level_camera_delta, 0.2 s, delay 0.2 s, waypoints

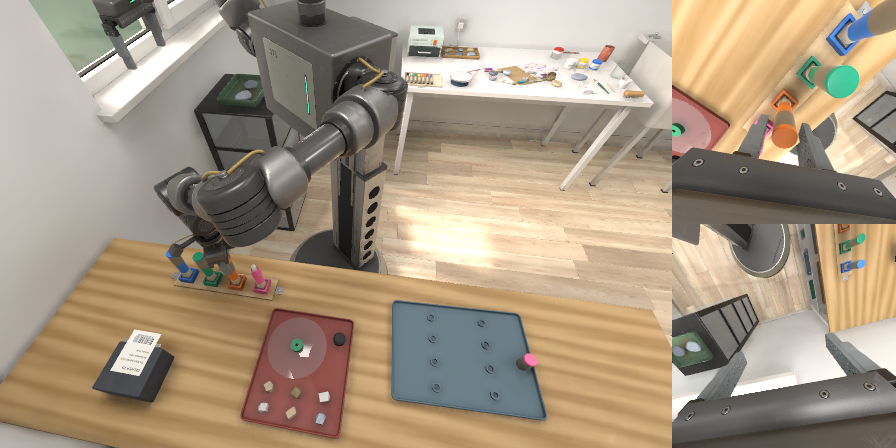R -467 295 784, -6 100 7, -23 5 -97, 110. L -318 718 443, 1 100 0, -32 0 95, 44. Base. Camera 1646, -1 78 63, 100 2 0

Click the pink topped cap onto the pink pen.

R501500500500500500500 L521449494500500501500 B501500500
